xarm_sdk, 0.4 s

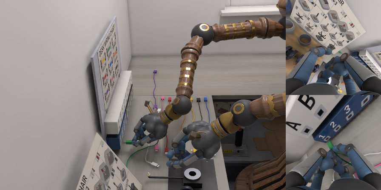R 794 286 59, 74 6 -67, -67 -5 -74, 0, tips 0 22 142, 11 0 176, 0 -24 106, -11 0 175. L 598 602 242, 77 7 -63, 63 5 78, 0, tips 0 -22 142, 20 0 178, 0 24 106, -20 0 178. Base. Camera 508 1443 962, 17 -85 -49, -98 -17 -6
right.set_servo_cartesian([793.8, 286.1, 58.9, -131.9, 0.0, -85.4])
right.set_gripper_position(0)
right.move_thumb(0.0, 21.8, 141.8)
right.move_index(10.7, -0.3, 175.6)
right.move_middle(0.0, -23.7, 106.3)
right.move_ring(-10.7, -0.5, 175.2)
left.set_servo_cartesian([597.7, 602.2, 241.7, 129.0, -0.1, 94.7])
left.set_gripper_position(0)
left.move_thumb(0.0, -21.9, 142.2)
left.move_index(20.3, 0.0, 178.4)
left.move_middle(0.0, 24.1, 105.7)
left.move_ring(-19.8, -0.2, 178.4)
base.move(0.0, 0.0, 0.0)

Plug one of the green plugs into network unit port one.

right.set_servo_cartesian([795.3, 286.8, 57.9, -131.8, 0.1, -85.4])
right.move_thumb(0.0, 34.6, 120.7)
right.move_index(-9.3, 0.2, 161.6)
right.move_middle(0.0, -25.5, 113.4)
right.move_ring(7.8, -0.6, 162.6)
left.set_servo_cartesian([597.6, 602.3, 241.6, 129.0, -0.1, 94.7])
left.move_thumb(0.0, -33.9, 121.7)
left.move_index(20.2, 0.1, 178.4)
left.move_middle(0.0, 25.6, 113.0)
left.move_ring(-19.4, -0.2, 177.8)
base.move(0.0, -0.1, 0.0)
